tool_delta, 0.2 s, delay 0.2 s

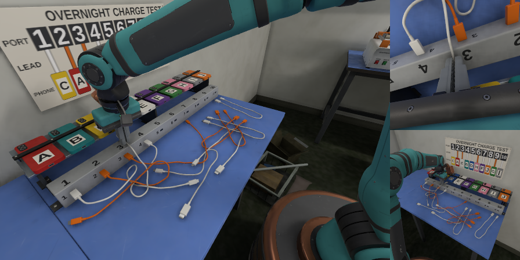R -220 333 408, -11 99 9, -67 -1 -75, 3. Camera 403, -1 59 80, 100 2 0

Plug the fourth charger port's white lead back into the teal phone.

R517500490500500500497
